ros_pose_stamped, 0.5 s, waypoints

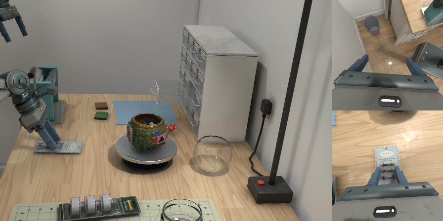R 393 -330 23, 33 -37 -87, -75 -67 0, 42. L 704 288 177, 17 -40 -90, -93 -37 -1, 110. Camera -300 -1219 614, 75 53 -39, 60 -80 7
right_pose: {position: {x: 0.3933, y: -0.3300, z: 0.0226}, orientation: {x: 0.881, y: -0.395, z: 0.236, w: 0.106}}
right_gripper: {position: 0.0419}
left_pose: {position: {x: 0.7044, y: 0.2884, z: 0.1767}, orientation: {x: 0.806, y: -0.548, z: 0.187, w: 0.121}}
left_gripper: {position: 0.1100}

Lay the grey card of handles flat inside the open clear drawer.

right_pose: {position: {x: 0.4174, y: -0.3619, z: 0.0826}, orientation: {x: 0.882, y: -0.392, z: 0.239, w: 0.105}}
right_gripper: {position: 0.0380}
left_pose: {position: {x: 0.7045, y: 0.2885, z: 0.1767}, orientation: {x: 0.806, y: -0.548, z: 0.187, w: 0.120}}
